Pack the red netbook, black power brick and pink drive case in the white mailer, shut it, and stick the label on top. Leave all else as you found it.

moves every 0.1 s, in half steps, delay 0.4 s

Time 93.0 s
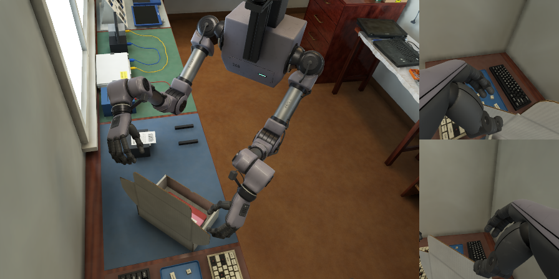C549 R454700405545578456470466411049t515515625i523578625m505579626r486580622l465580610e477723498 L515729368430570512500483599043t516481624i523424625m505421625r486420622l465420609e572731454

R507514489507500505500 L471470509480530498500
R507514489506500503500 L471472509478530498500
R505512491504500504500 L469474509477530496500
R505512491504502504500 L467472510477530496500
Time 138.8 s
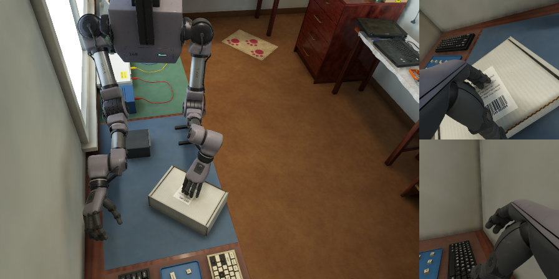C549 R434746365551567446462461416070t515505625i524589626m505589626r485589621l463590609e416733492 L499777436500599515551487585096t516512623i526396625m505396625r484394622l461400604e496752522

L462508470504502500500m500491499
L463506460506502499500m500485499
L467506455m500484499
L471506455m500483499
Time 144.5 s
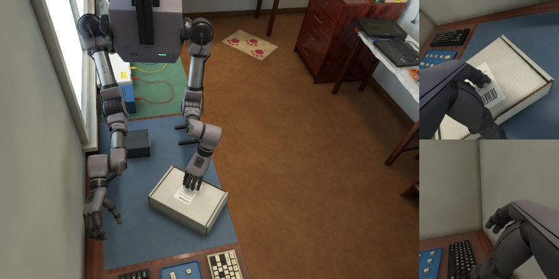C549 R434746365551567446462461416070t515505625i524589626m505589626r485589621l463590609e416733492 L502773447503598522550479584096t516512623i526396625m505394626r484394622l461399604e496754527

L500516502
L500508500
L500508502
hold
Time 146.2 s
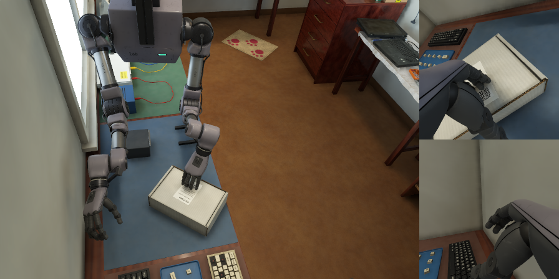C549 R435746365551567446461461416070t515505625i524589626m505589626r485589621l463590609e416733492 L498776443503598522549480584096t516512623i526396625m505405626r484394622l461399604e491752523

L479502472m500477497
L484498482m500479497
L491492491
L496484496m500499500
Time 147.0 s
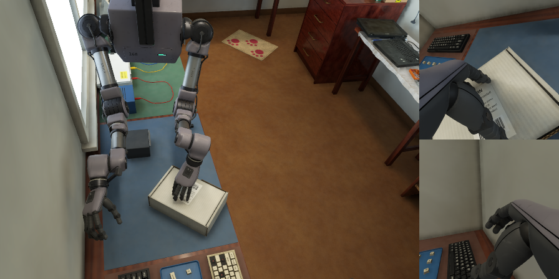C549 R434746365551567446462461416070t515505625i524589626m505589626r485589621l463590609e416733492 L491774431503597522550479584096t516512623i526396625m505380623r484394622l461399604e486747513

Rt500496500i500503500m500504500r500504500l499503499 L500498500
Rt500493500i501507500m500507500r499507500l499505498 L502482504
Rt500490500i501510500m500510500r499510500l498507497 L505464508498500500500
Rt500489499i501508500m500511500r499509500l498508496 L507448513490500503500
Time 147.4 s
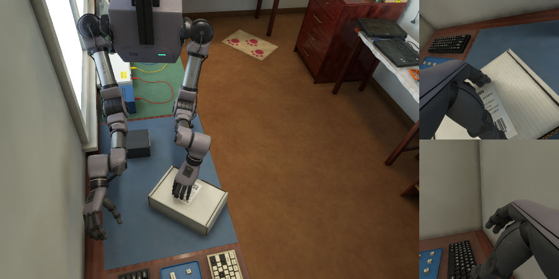C549 R434746365551567446462461416070t515505625i524589626m505589626r485589621l463590609e416733492 L491773431503597523550479584096t516512623i526396625m505393625r484394622l461399604e486746513

Rt500490498i501510499m500511500r499508500 L510440517485500508500
Rr499507500l498507496 L510448519479500510500
L510462517473500513500
L510468517470498515500
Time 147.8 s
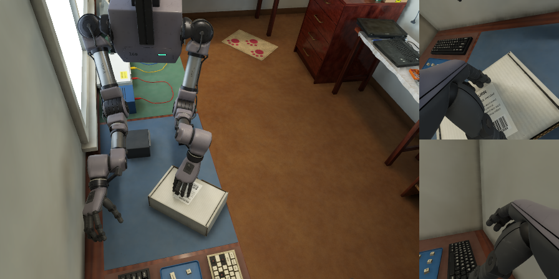C549 R434746365551567446462461416090t515494625i525599626m505599626r485599622l462595607e416733492 L491766432502598519550482585096t516512623i526396625m505393625r484394622l461399604e486746513

Rl499504498 L510468517470498515500
L510470517470500515500
L510470515470500515500
L508470515470500515500
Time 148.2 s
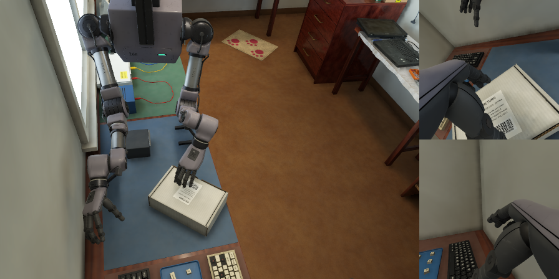C549 R434746365551567446462461416096t515488623i526604625m505607626r484606622l461599605e416733492 L493756435493600500550504586096t516512623i526396625m505393625r484394622l461399604e491751520

L508470515469500513500
L510470517467498514500
L510472517470498515500
L508472515470500515500
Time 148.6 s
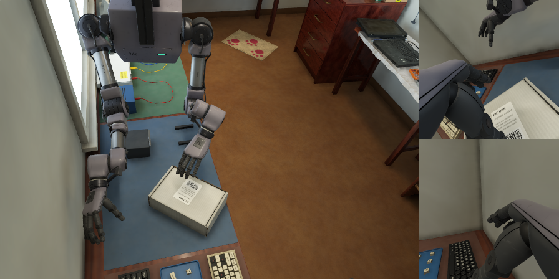C549 R434746365551567446462461416096t515488623i526604625m505607626r484606622l460602603e416733492 L495749438482596477548529583096t516512623i526396625m505393625r484394622l461399604e500756532

L507474513471500515500
L507478511475500513500
L505486508483500508500
L502492504
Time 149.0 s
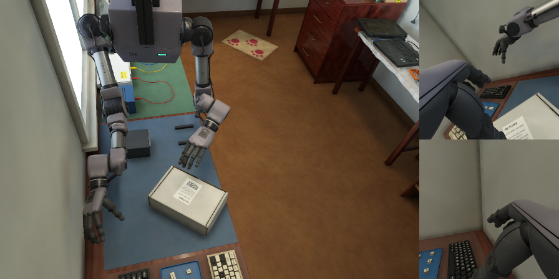C549 R434746365551567446462461416096t515488623i526604625m505607626r484606622l460602603e416733492 L496742441473585456543552574096t516512623i526396625m505393626r484394622l461399604e512758545

hold
hold
hold
hold
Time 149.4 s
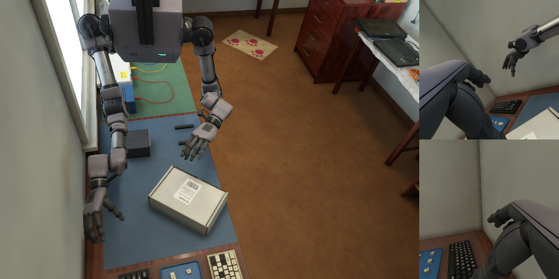C549 R434746365551567446462461416096t515488623i526604625m505607626r484606622l460602603e416733492 L497738442467577445539564566096t516512623i526396625m505393626r484394622l461399604e519757553

hold
hold
hold
hold
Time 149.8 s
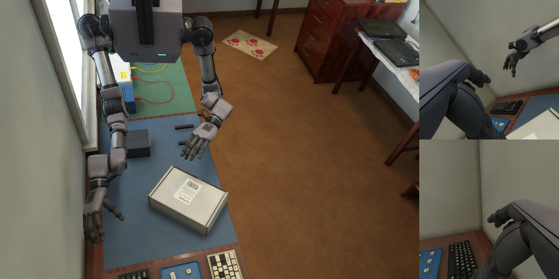C549 R434746365551567446462461416096t515488623i526604625m505607626r484606622l460602603e416733492 L497738442467577445539564566096t516512623i526396625m505393626r484394622l461399604e519757553

hold
hold
hold
hold
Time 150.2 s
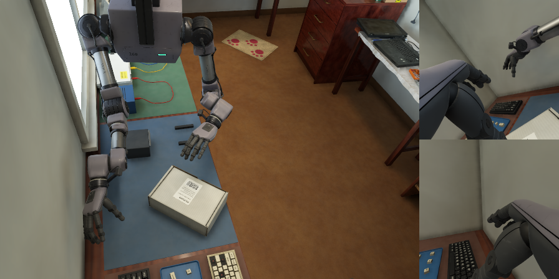C549 R434746365551567446462461416096t515488623i526604625m505607626r484606622l460602603e416733492 L497738442467577445539564566096t516512623i526396625m505393626r484394622l461399604e519757553

hold
hold
hold
hold
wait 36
done
